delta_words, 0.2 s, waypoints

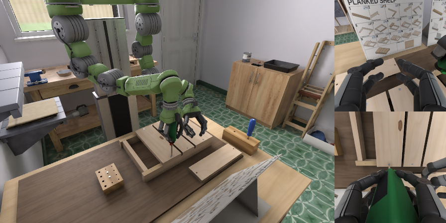R 16 490 603, 3 100 -1, 80 -2 60, 18, tips 21 -16 144, 18 18 146, -18 16 145, -18 -17 145. L 137 515 650, 19 58 -79, -97 0 -23, 30, tips 18 23 147, 18 -23 147, -18 -23 147, -18 23 147. Base. Camera 700, -1 52 86, 100 1 0

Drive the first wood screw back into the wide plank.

R left 2 down 16 away 1 tipaway 0 close 15t498535477i500447458m500449458r500551458 L right 0 tipaway 0 open 1t500500500i500500501m500500500r500500500 B500500500
